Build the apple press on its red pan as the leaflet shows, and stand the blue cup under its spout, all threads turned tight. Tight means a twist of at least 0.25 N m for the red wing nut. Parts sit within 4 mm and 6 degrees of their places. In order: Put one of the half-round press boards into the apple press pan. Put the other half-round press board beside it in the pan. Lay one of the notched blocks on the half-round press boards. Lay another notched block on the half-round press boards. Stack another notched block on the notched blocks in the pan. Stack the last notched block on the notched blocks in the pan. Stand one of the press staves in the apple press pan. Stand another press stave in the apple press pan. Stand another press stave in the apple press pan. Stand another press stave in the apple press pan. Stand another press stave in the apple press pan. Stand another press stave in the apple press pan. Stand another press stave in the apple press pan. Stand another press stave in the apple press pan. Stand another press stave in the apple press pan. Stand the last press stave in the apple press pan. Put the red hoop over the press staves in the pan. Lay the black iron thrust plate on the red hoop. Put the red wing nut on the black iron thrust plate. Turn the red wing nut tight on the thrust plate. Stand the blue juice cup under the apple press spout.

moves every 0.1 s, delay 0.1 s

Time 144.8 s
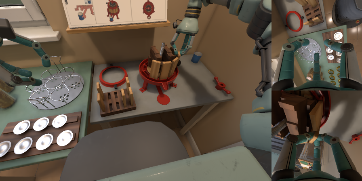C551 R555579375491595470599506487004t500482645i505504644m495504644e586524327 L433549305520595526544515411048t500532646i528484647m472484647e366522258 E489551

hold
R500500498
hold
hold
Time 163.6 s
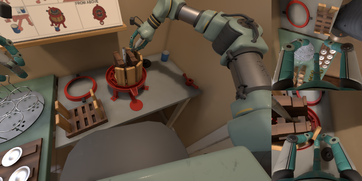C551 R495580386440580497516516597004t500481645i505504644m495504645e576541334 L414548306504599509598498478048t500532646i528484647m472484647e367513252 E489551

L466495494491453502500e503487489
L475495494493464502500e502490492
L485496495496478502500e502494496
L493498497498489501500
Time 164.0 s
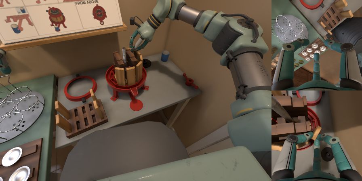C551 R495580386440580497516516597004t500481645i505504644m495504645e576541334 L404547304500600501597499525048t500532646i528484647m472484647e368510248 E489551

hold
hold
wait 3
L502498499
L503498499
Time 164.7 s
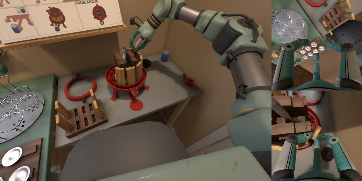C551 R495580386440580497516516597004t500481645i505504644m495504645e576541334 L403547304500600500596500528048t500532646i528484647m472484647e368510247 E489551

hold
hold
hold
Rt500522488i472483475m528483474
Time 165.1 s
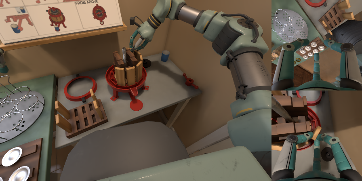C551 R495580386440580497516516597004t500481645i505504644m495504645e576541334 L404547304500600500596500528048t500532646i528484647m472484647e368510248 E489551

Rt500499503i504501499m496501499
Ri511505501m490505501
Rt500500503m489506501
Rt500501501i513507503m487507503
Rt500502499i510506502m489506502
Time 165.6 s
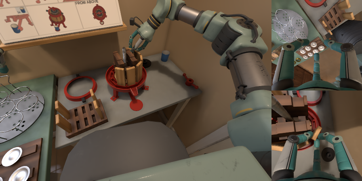C551 R495581386440580496515516597021t500480649i515509645m485509646e576541334 L404547304500600500596500528048t500532646i528484647m472484647e368510248 E489551

Rt500503496i506503501m494503501
Rt500504494i502501500m498501500
Rt500503493m501499500
hold
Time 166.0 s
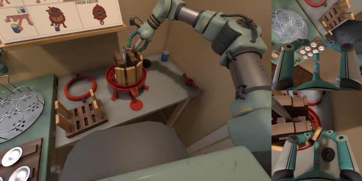C551 R495581386440580496515516597028t500481645i521512646m479512647e576541334 L404547304500600500596500528048t500532646i528484647m472484647e368510248 E489551

Rt500503498
Rt500503502i499500500
Rt500505505
Rt500508503
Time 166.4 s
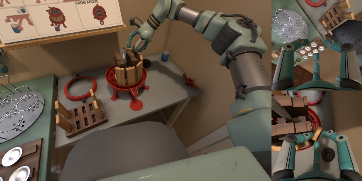C551 R495581386440580496515516597027t500482647i520512646m480511647e576541334 L404547304500600500596500528048t500532646i528484647m472484647e368510248 E489551

R503498496t500507503
R506495492t500504501
R510493487t500502499
R511491485t500498495
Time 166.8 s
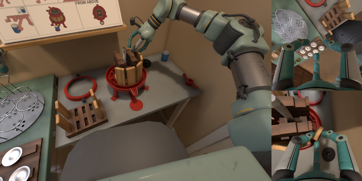C551 R496580384440580496516516597024t500485649i520512646m480511647e578540334 L404547304500600500596500528048t500532646i528484647m472484647e368510248 E489551

R510491485t500491496
Rt500496498
hold
Rt500502501
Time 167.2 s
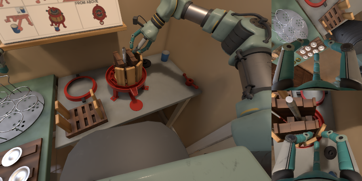C551 R498578381440580497516516597028t500480646i520512646m480511647e582540332 L404547304500600500596500528048t500532646i528484647m472484647e368510248 E489551

hold
hold
hold
hold
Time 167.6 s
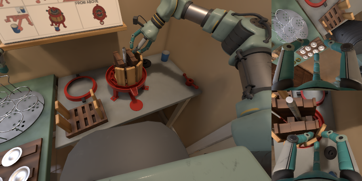C551 R498578381440580496515516597027t500481646i520512646m480511647e582540332 L404547304500600500596500528048t500532646i528484647m472484647e368510248 E489551

R500498498
hold
hold
hold
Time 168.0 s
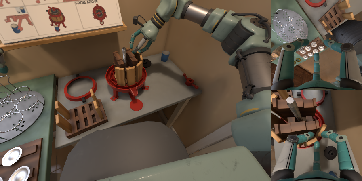C551 R498578381440580496515516597027t500481646i520512646m480511647e582539332 L404547304500600500596500528048t500532646i528484647m472484647e368510248 E489551

R508493499499502498500t500493500i502501500m498501500 L504499489490499494500t500497501i496502500m504502500
R517486500497504495500t500485500i510505500m490506500 L508499476480498486500t500489501i489506500m510506500
R532477500494508490500t500486500 L512502457470497479500t500489500i489506500m510506500
R543471498491511486500i508504500 L514506442467496475500t500496498i494503498m505504498
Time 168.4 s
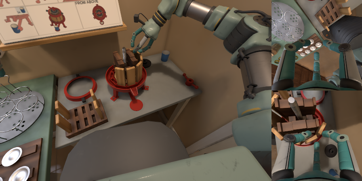C551 R502575381443582496520518596045t500469647i526515646m474515647e583536331 L406547298512598483595493530031t500523647i520488647m480488647e367510248 E489551

R555468496489516481500 L515513431465495474500t500485493i481511490m518511490
R562467493488520479500e504455486 L516520428464494474500t500496499i494503498m505503498
R566468492490522477500e505455483 L517529434462493475500t500487495i484509492m515509492
R568469493492523477500e505459482 L519537445461493478500t500483491i479512485m521512486
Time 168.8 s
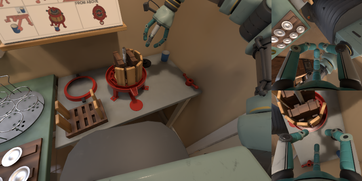C551 R522565380462592495544523587052t500466646i530517646m470517647e586522326 L412553274541576449589480542007t500514643i508495642m491495642e360524242 E489551

R569471494495522477500 L525546467459494482500t500503502i504498503m497498503
R570472495497521478500 L531551490459496486500t500510506i512493507m490492507e501529534
R570473495500518479500 L537550519463499491500m489492506
R569474496501516481500 L540545540471501496500i507495503m493495503
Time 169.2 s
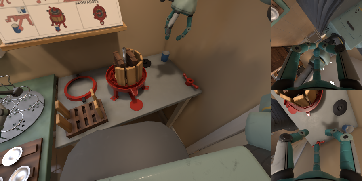C551 R546556379485599498568512573053t500466646i530517646m470517647e590511320 L421568268555536425583487554017t500518646i514493646m486492646e359535249 E489551

R560477496501512485500 L542538555479503499500
R549481497501509489500 L542531562486504500500
R530488497 L542526565491504500500
R515493498 L542524566494504500500e560520577
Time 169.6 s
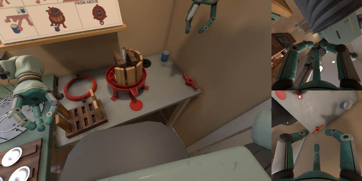C551 R563549378499600500577501564053t500466646i530517646m470517647e592505314 L434579287552518416585497552022t500519647i516490647m484490646e372541279 E489551

L543525564496504499500e566524571
L543527561497503499500e569528563
L539529551497502498500e566532550
L533528539497501498500
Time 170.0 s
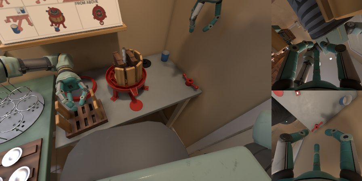C551 R564549377499600500577500564053t500466646i530517646m470517647e592505314 L448589307548513413588499548022t500519647i516490647m483490646e394550300 E489551

L521519522
L510509510499500499500
hold
hold
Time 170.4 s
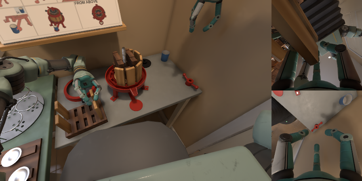C551 R564549377499600500577500564053t500466646i530517646m470517647e592505314 L453594314548510413588499548022t500519647i516490647m483490646e403555306 E489551

R499499498
hold
hold
hold
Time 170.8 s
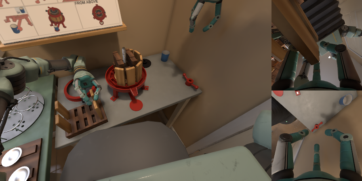C551 R564549377499600500577500564053t500466646i530517646m470517647e592505314 L453594314548510413588499548022t500519647i516490647m483490646e403555306 E489551

R498499498 L500498496
L500498495
hold
hold
hold
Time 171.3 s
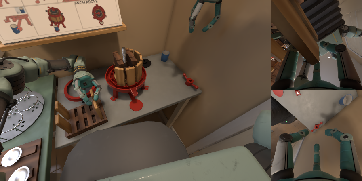C551 R564549377499600500577500564053t500466646i530517646m470517647e592505314 L453593314548510413588499548022t500519647i516490647m483490646e403555305 E489551

Lt500509500i494504500m506504500
hold
hold
hold
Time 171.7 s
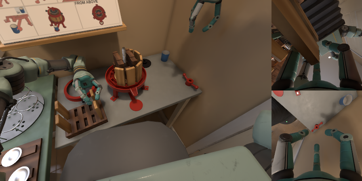C551 R564549377499600500577500564053t500466646i530517646m470517647e592505314 L453593314548510413588499548020t500527647i511494647m488493646e403555305 E489551

hold
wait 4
L501506497
L501513497500500501500
L501518497
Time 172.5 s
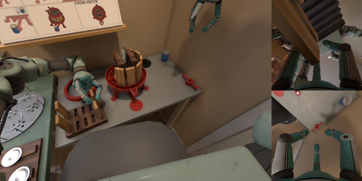C551 R564549377499600500577500564053t500466646i530517646m470517647e592505314 L453595314548510413588499548019t500528647i510494647m489494646e403556306 E489551

L500517497
L500511497
hold
hold
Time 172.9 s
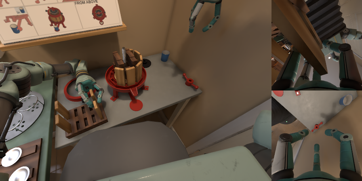C551 R564549377499600500577500564053t500466646i530517646m470517647e592505314 L453600313548510413588500548019t500528647i510494647m489494646e404560306 E489551

hold
Lt500495500i498501500m502501500
L501499497t500494500
Lt500494500
Lt500494500
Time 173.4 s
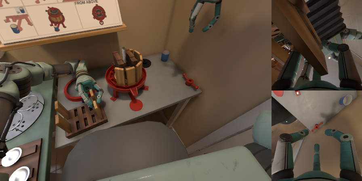C551 R564549377499600500577500564053t500466646i530517646m470517647e592505314 L453600313548510413588500548013t500523647i509495647m491495646e404560306 E489551

Lt500494500
Lt500494497i493504496m506504496
Lt500483491i478513484m521513485
Lt500473482i468520469m532520470
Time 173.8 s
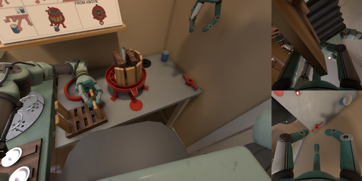C551 R564549377499600500577500564053t500466646i530517646m470517647e592505314 L453600313548510413588500548007t500519646i505496645m494495645e404560306 E489551

Lt500469479i467520465m533520466
L501498497t500470480
Li467520466m533520467
L502498498501500500500
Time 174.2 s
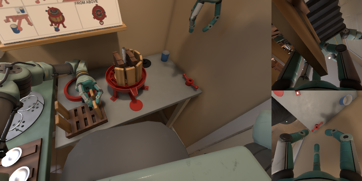C551 R564549377499600500577500564053t500466646i530517646m470517647e592505314 L453600313548510413588500548004t500517645i505496645m495496644e404560306 E489551

L502499498t500471482
L503499499
L503499498
hold
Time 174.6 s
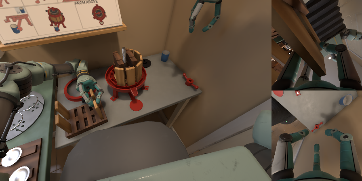C551 R564549377499600500577500564053t500466646i530517646m470517647e592505314 L454600314548511413588500548004t500517645i504495645m495496644e405560306 E489551

hold
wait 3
L501497498
L501488498
L501477498
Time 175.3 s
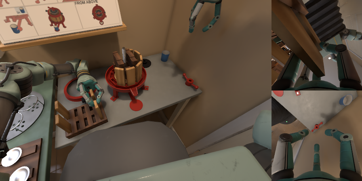C551 R564549377500600500577500564053t500466646i530517646m470517647e592505314 L454600314548511413588500548004t500517645i504495644m495496644e405559306 E489551

L500469497501499499500
L498467494500498499500
L493469484500492500500e468479483
L488469473500485501500
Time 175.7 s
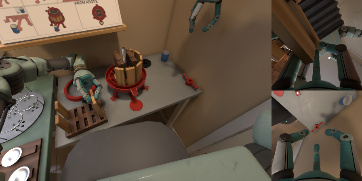C551 R564549377499600500577501564053t500466646i530517646m470517647e592505314 L453589312551511415586499552004t500517645i504496645m495496644e400553304 E489551

L484462461500475501500
L482452454499468501500
L484443452499461501500e418463403
L487438453498456502500e427466388
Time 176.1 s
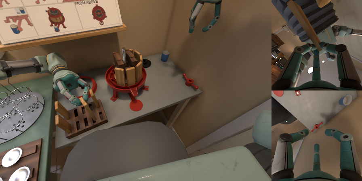C551 R564549377499600500577500564053t500466646i530517646m470517647e593505314 L449576300574512434567500575004t500517645i504496645m495496644e374543281 E489551

L494442461498453501500e440480381
L498448470497452500500e453501379
L503458482498452500500e468518389
L505467493498452500500e481526403
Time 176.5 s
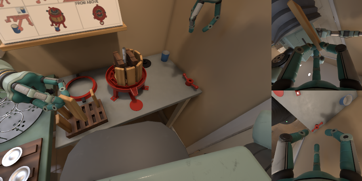C551 R564549378500600500577500564053t500466646i530517646m470517647e592505314 L449558291597512481519503598004t500517645i504496645m495496644e357539242 E489551

L507479506498453500500e491525424
L509489519498454499500
L509499535498457499500
L508507550498461498500
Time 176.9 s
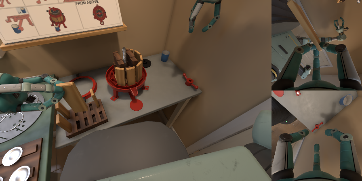C551 R564549378500600500577500564053t500466646i530517646m470517647e592505315 L451554298594512533467505594004t500517645i504496645m495496644e355546222 E489551

L506513559498468499500
L504518562499476499500
L503522565499484500500
L502525571499490499500
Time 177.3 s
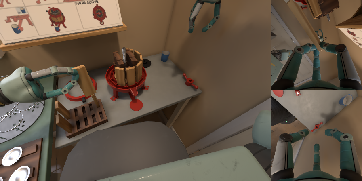C551 R564549378500600500577500564053t500466646i530517646m470517647e592505315 L452559318580511560440508579004t500517645i504496645m495496644e355544234 E489551

L502525577
L503525581499500499500
L505524583499505499500
L509522583499510499500
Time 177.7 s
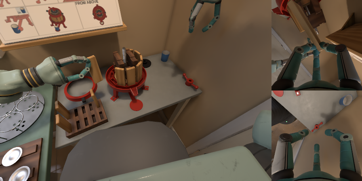C551 R564549378500600500577500564053t500466646i530517646m470517647e592505314 L453567344579511561438510578004t500517645i504496645m495496644e360552256 E489551

L513519579499512499500
L519515572500513500500
L525511561500512500500
L532507550500511500500
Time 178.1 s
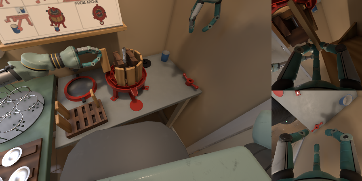C551 R564549377500600500577500564053t500466646i530517646m470517647e593505314 L458573369587511548451511586004t500517645i504496645m495496644e372560279 E489551

L537504539500509500500
L541501529500506500500
L536500519500503500500
L523498510
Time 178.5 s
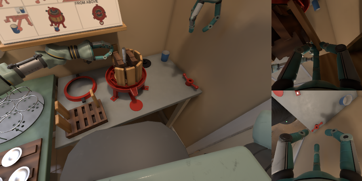C551 R564549377500600500577500564053t500466646i530517646m470517647e592505314 L471575380591511540459511590004t500517645i504496645m495496644e386562293 E489551

hold
hold
L500499498
L500499498
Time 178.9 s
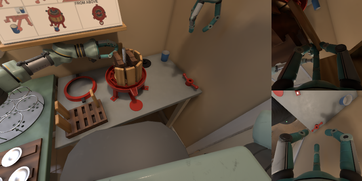C551 R564549377500600500577500564053t500466646i530517646m470517647e593505314 L473574382591511540458511590004t500517645i504496645m495496644e388562295 E489551

R500499499
L500500499500502499500
L501501500500504497500
L501502500500504497500
L500503500
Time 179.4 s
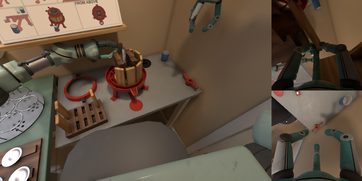C551 R564549377500600500577500564053t500466646i530517646m470517647e592505314 L473575382592510537462512592004t500517645i504496645m495496644e389563296 E489551

L499505499501502499500
L500508497501503500500
L501509496501505501500
L501509495501506501500
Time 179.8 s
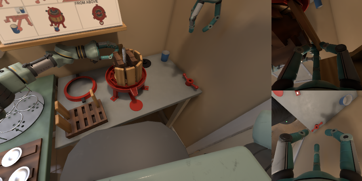C551 R564549377500600500577500564053t500466646i530517646m470517647e592505314 L473578382593509534465511593004t500517645i505496645m495496644e390565296 E489551

L501510495502507501500
L501511495502506500500
L501508496
hold
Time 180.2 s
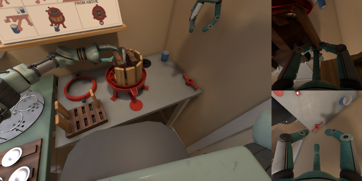C551 R564549377500600500577500564053t500466646i530517646m470517647e592505314 L474581381595509529470509595004t500517645i505495645m495495645e393568298 E489551

L500501498500501500500
hold
hold
hold
Lt500503499i495505496m504504497
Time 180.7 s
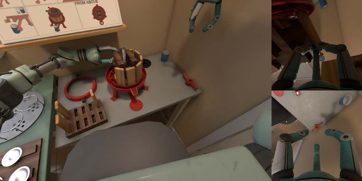C551 R564549378499600500577500564053t500466646i530517646m470517647e592505314 L474581381596509528471509595004t500517645i505495645m495495645e393568298 E489551

Lt500514499i507498502m493498502
Lt500515499
Lt500516498i509496502
L500498499t500500501i509496502m495498501
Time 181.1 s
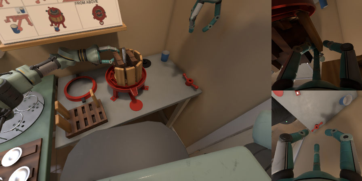C551 R564549378500600500577500564053t500466646i530517646m470517647e592505314 L474582380596509528472509595022t500532644i510494646m489493646e393568298 E489551

Lt500492501i509496502m498500501
Lt500489501m500501500
Lt500493500i502498501m501501500
Li496500500
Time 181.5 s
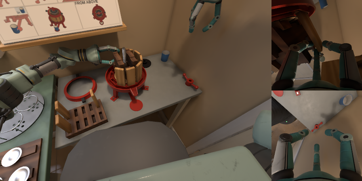C551 R564549377500600500577500564053t500466646i530517646m470517647e592505314 L474582380596509528472509595022t500524644i517492648m488493647e393568298 E489551

Li490501499
hold
L500498498500500500500
Li497501499
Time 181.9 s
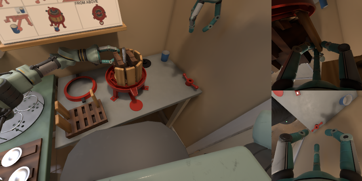C551 R564549377499600500577500564053t500466646i530517646m470517647e592505314 L474582380596509527472509595016t500523644i509492647m488493647e393568298 E489551

hold
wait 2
L499499500
hold
hold
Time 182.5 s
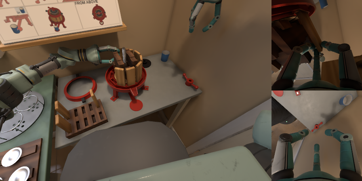C551 R564549377499600500577500564053t500466646i530517646m470517647e592505314 L474582381596509527472509595015t500523644i507493646m488493647e393568298 E489551

hold
L494494498m501501499
L489489497
L484485496
L485485495m500502499
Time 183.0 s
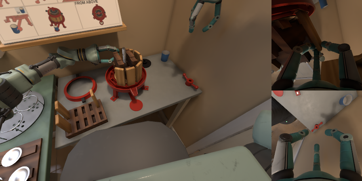C551 R564549377499600500577500564053t500466646i530517646m470517647e592505314 L471580380596509528472509595015t500523644i508492647m489493646e392566297 E489551

L489490496m500501500
Lt500500501m500500501
Lt500501502
Lt500502502
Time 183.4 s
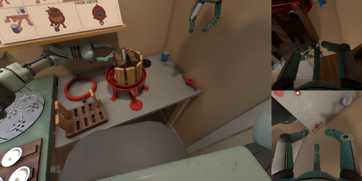C551 R564549377500600500577500564053t500466646i530517646m470517647e592505314 L468577380596509528472509595015t500523645i507493646m488494647e390565296 E489551

Lm500499500
hold
L493500492501502502500t500495500i509498500m495497499
L480502482502504505500m495497500
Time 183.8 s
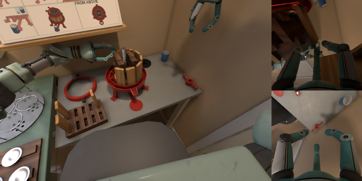C551 R564549377500600500577500564053t500466646i530517646m470517647e592505314 L468578379596509527472509596017t500523647i509493646m488493647e390565296 E489551

L467506467505507507500
L459509451509511509500
L461509437513514508500
L469507428516517507500
